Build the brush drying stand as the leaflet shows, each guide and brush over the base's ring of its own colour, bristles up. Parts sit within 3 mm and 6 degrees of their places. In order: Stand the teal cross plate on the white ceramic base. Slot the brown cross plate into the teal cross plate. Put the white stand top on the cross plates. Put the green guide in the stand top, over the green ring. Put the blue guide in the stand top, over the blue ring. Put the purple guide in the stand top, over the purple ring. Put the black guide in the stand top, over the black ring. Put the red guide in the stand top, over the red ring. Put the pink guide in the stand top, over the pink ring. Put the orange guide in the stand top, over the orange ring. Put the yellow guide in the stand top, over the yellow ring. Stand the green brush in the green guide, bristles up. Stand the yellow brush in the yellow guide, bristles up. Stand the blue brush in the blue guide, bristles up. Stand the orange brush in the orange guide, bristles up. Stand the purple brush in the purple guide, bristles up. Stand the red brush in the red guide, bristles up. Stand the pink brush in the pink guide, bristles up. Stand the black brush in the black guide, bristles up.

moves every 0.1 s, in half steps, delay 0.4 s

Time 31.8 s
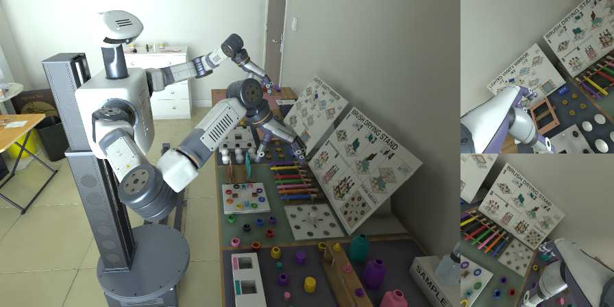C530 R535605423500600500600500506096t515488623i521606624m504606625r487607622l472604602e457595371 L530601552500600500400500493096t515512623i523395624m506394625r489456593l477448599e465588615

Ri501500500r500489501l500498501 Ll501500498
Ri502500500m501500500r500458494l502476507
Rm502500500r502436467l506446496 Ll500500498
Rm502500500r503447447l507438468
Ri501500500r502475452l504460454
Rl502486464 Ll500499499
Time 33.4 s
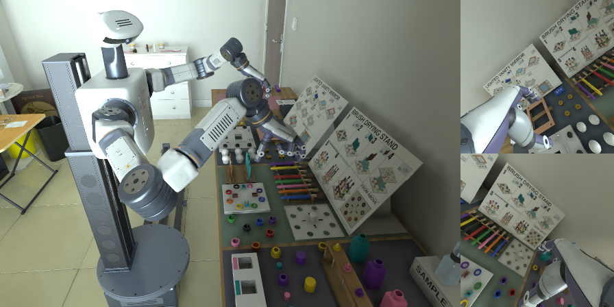C530 R535605424500600500600500506096t515488623i524605624m506606625r490540566l479538562e457595371 L528605545500600500400500493078t515500624i524409625m506406625r490460566l478461560e468589612

L480562404t500491500i500512500m500512500
L482564404t500491500i500505500m500511500
L483564410t500492500i500504500m500505500
L484560419t500497500m500504500
L487554437t500499500i500501500m500501500e513524452
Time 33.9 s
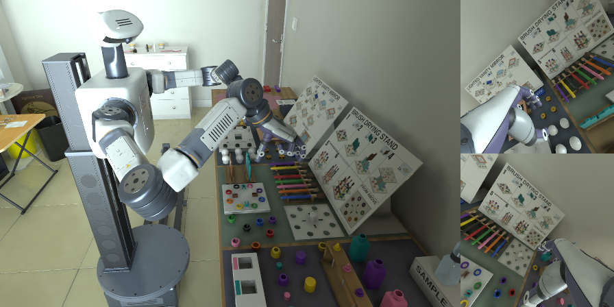C530 R535605423500600500600500506096t515488623i524605624m506606625r490540566l478539560e457594371 L524621520500600500400500493042t515482624i524427625m506424625r490460566l478461560e479596596

L492546461t500494498i499504499m500505498r500500499l501500499
L495530480t500499500i500501500m500501500
L497514492t500493498i500504499m500503499
Lt501489497i500505498m500505498r500500497l500500497
Lt500501500i500498500m501499500r500500501l500500501
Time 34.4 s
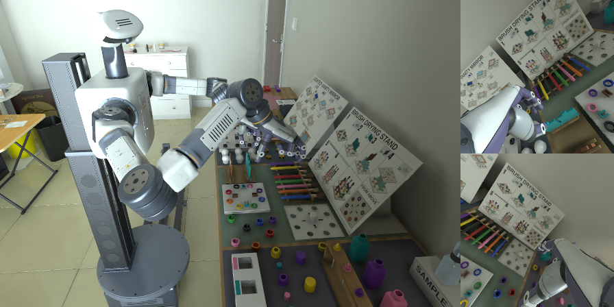C530 R535605423500600500600500506096t515488623i524605624m506606625r490540566l478539560e457595371 L519637498500600500400500494024t515474625i524435626m506434625r490460566l478461560e485604578

Lt500504502r500500501l500500501
L500502502
L500514502m500498501
L500528500t500501500
L500534500
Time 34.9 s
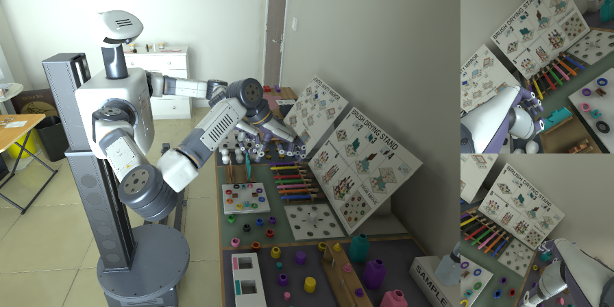C530 R535605423500600500600500506096t515488623i524605624m506606625r490540566l478539560e457595371 L519641495500600500400500493009t516464622i523440624m506440623r490460564l479461558e486606576

L500532500t500494500i500504500m500505500
L500526500t500495500
L500522500t500495500i500504500m500505500
L500512500t500495500i500504500m500505500
L500506500i500504500m500505500
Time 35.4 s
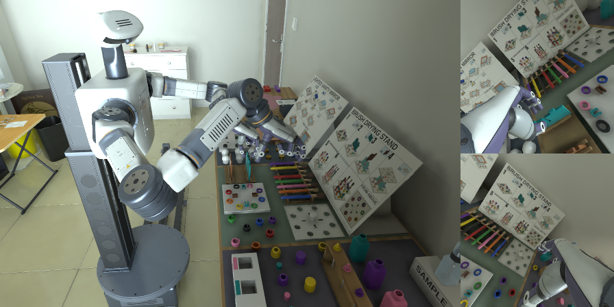C530 R535605423500600500600500506096t515488623i524605624m506606625r490540566l478539560e457595371 L519646495500600500400500494021t515471624i524435625m507435625r490460566l479461560e485608577

Lt500495500i500504500m500505500
Lt500495500i500505500m500505500
Lt500495500i500505500m500505500
Lt500500499i500505500m500500499
Lt500496499i500501500m499502499
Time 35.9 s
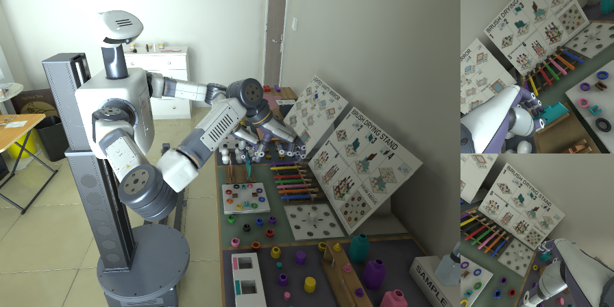C530 R535605423500600500600500506096t515488623i524605624m506606625r490540566l478539560e457595371 L519650495500600500400500493007t515464625i524441625m507443625r490460566l479461560e484611577

L500488500t500490497i499502499m499505498r500500499l500500499
L500464500t501484495i499504498m499507497r500500497l500500497
L498450486t501482494i498507497m500509496l501500497e510470488
L495450466r500500497e515468465
L493462438r500500497l501499498e517476439
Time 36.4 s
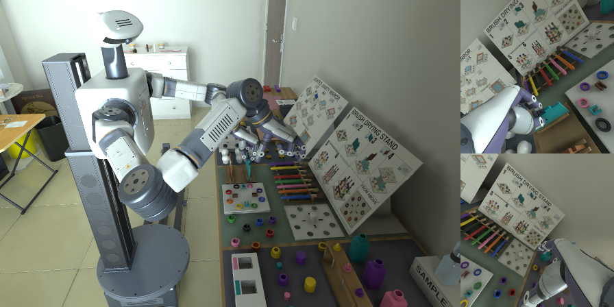C530 R535605423500600500600500506096t515488623i524605624m506606625r490540566l478539560e457595371 L519650495500600500400500493002t515463625i524446626m507445626r490460566l479461560e484611577

L489480411l501499498e516486415
L487494395m498509496r500500497l500500498e512492397
L484502391r500499497l500500498e507478396
L486508399e504454404
L489510411r500499497l500499498e499454421
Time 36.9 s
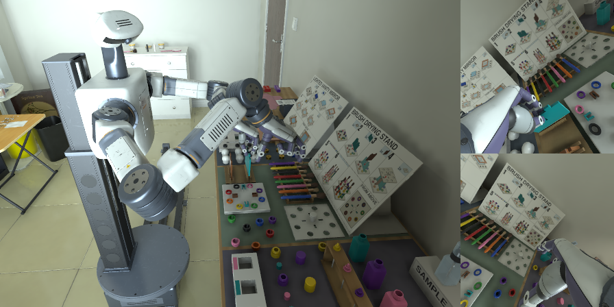C530 R535605424500600500600500506096t515488623i524605624m506606625r490540566l478539560e457595371 L518640489500600500400500493000t515460625i523445625m507446626r490460562l479461556e487605570

L493514434e495476436
L495520454
L497520476r500499499l500499499
L499508492
hold
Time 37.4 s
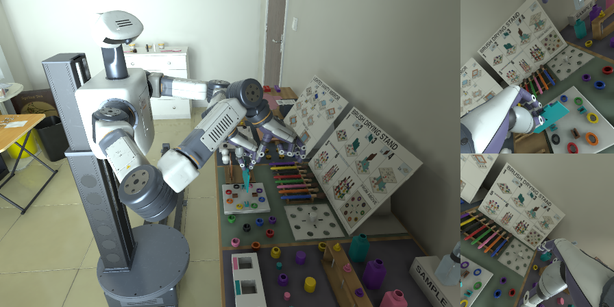C530 R535605423500600500600500506096t515488623i524605624m506606625r490540566l478539560e457595371 L515641463500600500400500493000t515460625i523445625m506446626r490459558l479460553e489597545

Lr500499499l500499499
hold
L500500500498502498500
L501502504493504495500
L499506506491506493500
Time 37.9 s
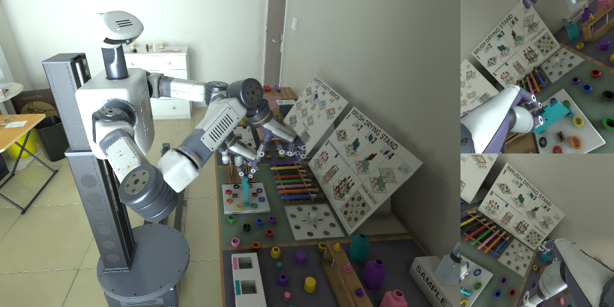C530 R535605424500600500600500506096t515488623i524605624m506606625r490540566l478539560e457595371 L514644456500600500400500493000t515460625i523445625m506446626r490458557l478459552e488598539

L497508505493504495500
L499510504495502497500
L498510502
L500508502
L500504502
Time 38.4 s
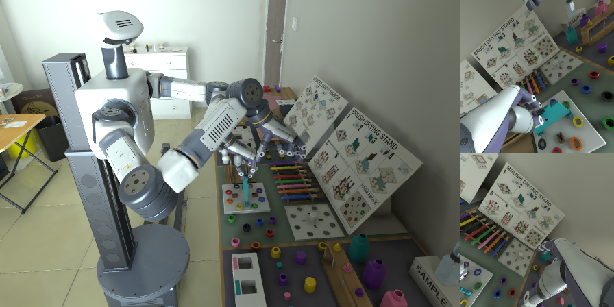C530 R535605424500600500600500506096t515488623i524605624m506606625r490540566l478539560e457595371 L514645457503600496400503496000t515460625i523445625m506446626r490457556l478458551e488599542

L500502500504500499500
L499504496508500501500
L499504492510500501500
L499506492508500501500
L501506496
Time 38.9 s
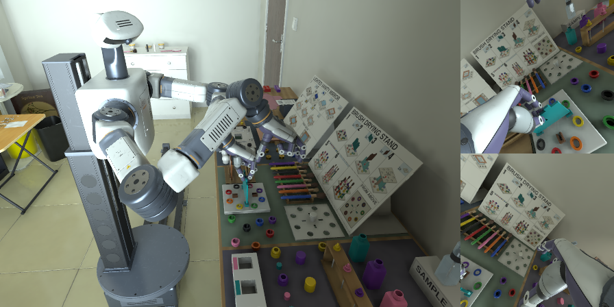C530 R535605423500600500600500506096t515488623i524605624m506606625r490540566l478539560e457595371 L514646458504600494400504497000t515460625i523445625m506446626r490457556l478458551e488600543

L502504498502500500500
hold
L500500500
Lt500484494
Lt500485495m500508496
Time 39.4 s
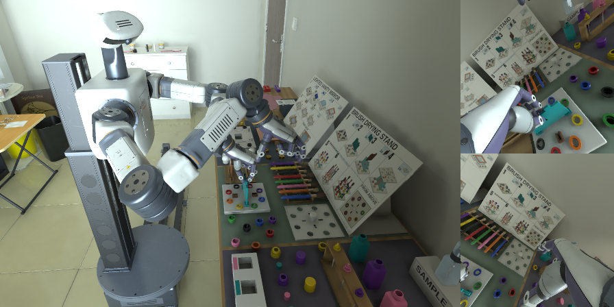C530 R535605423500600500600500506096t515488623i524605624m506606625r490540566l478539560e457595371 L514648456504600501400504497000t515460625i523445625m506446626r490457556l478458551e488600539

L500502500t500493498i500503499m500504498
Lt500501500i500499500m499500500
L500502500t500502500i500497500m499498500
Lt500504500i500496500m500496500
L500500500t500511499i500489500m500488499r500501502l500501502
L500498500i500492500r500501504
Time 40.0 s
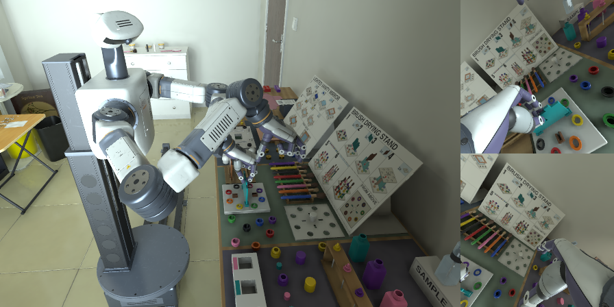C530 R535605423500600500600500506096t515488623i524605624m506606625r490540566l478539560e457595371 L514648456504600501400504497000t515461625i523445625m507446626r490457556l478458551e488600539

L500482500t500507499m500493499r500503505l501502505
L498460500t500502500m501499500r500501506l501503504
L493450521l501502505
L485456553500500502500t500499500r500500504l500501504e511454549
Re500498500 L478470584e509450579
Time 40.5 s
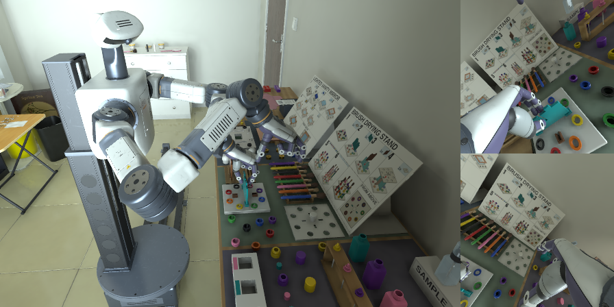C530 R535605423500600500600500506096t515488623i524605624m506606625r490540566l478539560e457595371 L514648456504600501400504497019t515470625i524436625m506436626r490458558l478459552e488600539

L474482601498498502500r500500502e508470596
L469492609499496504500e501490605
L467502610
L471502607501498504500
L472508601501498504500
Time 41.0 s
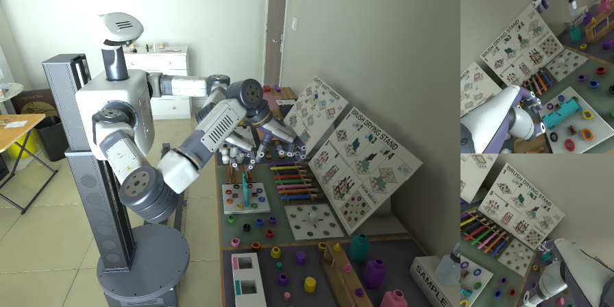C530 R535606423500600500600500506096t515488623i524605624m506606625r490540566l478539560e457596371 L511638466504600501400504497022t515471624i523435625m507435625r490460565l478461559e489592548

L477514582501498504500
L485520553e485506549
L492518527
hold
hold
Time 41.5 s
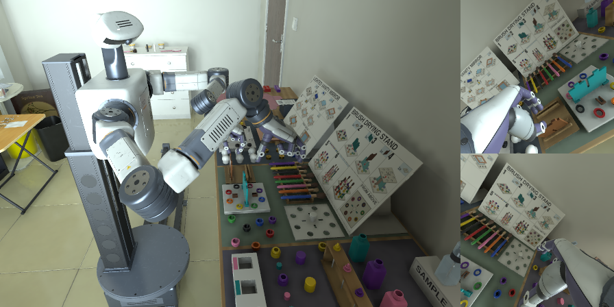C530 R535605423500600500600500506096t515488623i524605624m506606625r490540566l478539560e457595371 L503638494501600500400501495021t515471624i523435625m507435625r490460566l478461559e487592576

hold
hold
L500502500
L500514500
L498528500500498500500
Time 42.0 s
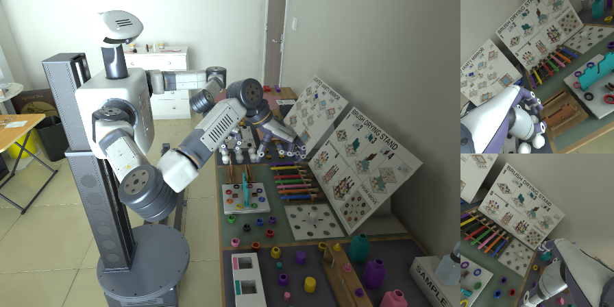C530 R535605423500600500600500506096t515488623i524605624m506606625r490540566l478539560e457595371 L501641501500600500400500494021t515471624i523435625m507435625r490460566l478461559e485593583

L498534502
L500532500t500496500i500505500m500505500
L500526500
L500522500t500496500i500505500m500506500
L500514500t500496500i500505500m500506500
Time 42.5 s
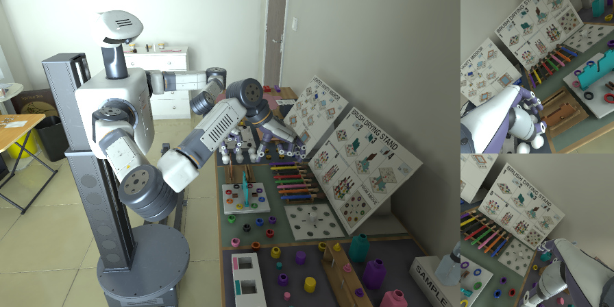C530 R535605423500600500600500506096t515488623i524605624m506606625r490540566l478539560e457595371 L501644501500600500400500494021t515471624i523435625m507435625r490460566l478461559e485595583

L500506500t500496500i500505500m500506500
Lt500496500i500506500m500506500
Lt500496500i500506500m500506500
Lt500496500i500506500
Lt500497499i500502499m499502499
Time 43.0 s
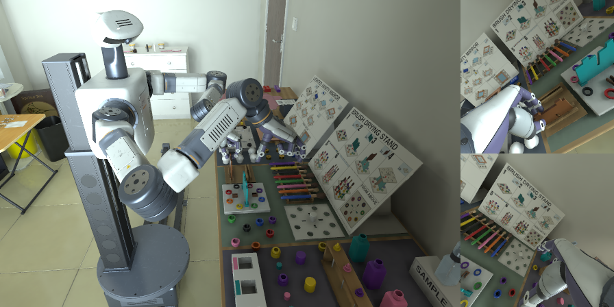C530 R535605423500600500600500506096t515488623i524605624m506606625r490540566l478539560e457595371 L501650501500600500400500493011t515467624i524441626m507441626r490460566l478461559e485599583

Lt501491497i499503498m499504497r500500498l501500499
Lt501486495i498505497m499506496r500500497l501499497
Lt502484494i499503497
L500488500t502482494i499505497m499508497r500500497
L500464500i499507497r500500497l500500498
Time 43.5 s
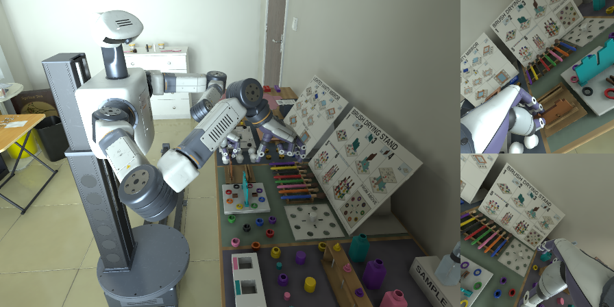C530 R535605423500600500600500506096t515488623i524605624m506606625r490540566l478539560e457595371 L501650501500600500400500493002t515464625i524447627m507447626r490460566l478461559e485599583

L500444498500506500500t501484495i498508497l500500498e501466506
L501440496500516500500t501485495r500500497l500499498e500458512
Re502502502 L505442489500526500500
L511442478500534502500m500508496r499499497l500499498
L516444469500538500500
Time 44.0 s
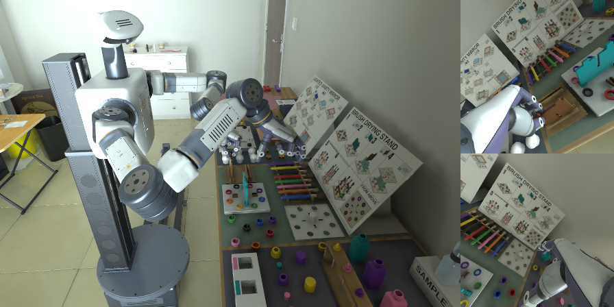C530 R535605424500600500600500506096t515488623i524605624m506606625r490540566l478539560e457595371 L501647501500600500400500493000t515462624i524447626m506447626r490460562l479460556e485597583

L515458465500542500500
L517466463500542500500r500499498l500499498
L519472461498540500500
L518476457498540500500
L520476455500540500500
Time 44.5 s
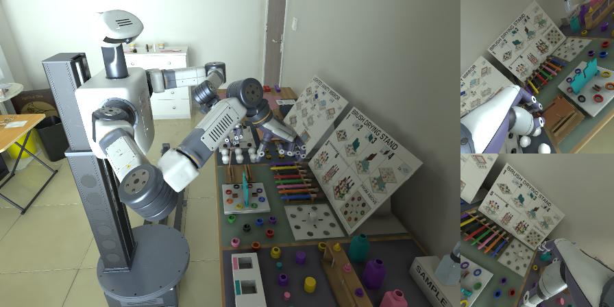C530 R535605424500600500600500506096t515488623i524605624m506606625r490540566l478539560e457595371 L503632497500600500402500518000t515462624i523447626m506448626r490459558l478459553e484587585

L523476450500540500500
L525478446498540500500
L524478444498540500500r500499500
L524480444500540500500
L525482448500540498500
